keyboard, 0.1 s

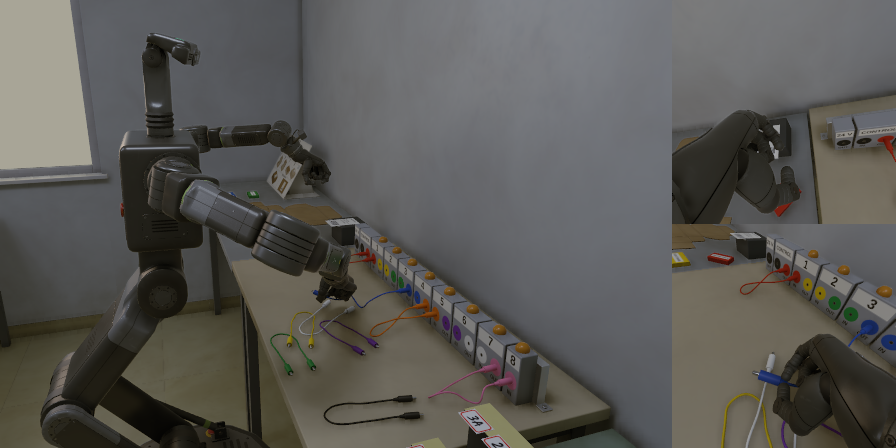R -26 605 1256, -37 89 25, 60 2 80, 0, tips 17 37 106, 19 54 107, 7 44 65, -10 42 57, -22 41 52. L -58 419 1772, 20 95 -25, -78 0 -62, 13, tips 17 -27 107, 18 -67 108, 6 -43 74, -10 -41 66, -22 -39 59. Base. Camera 652, 0 30 95, 100 -1 0

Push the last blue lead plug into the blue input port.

R> d9 r2 s1 e6
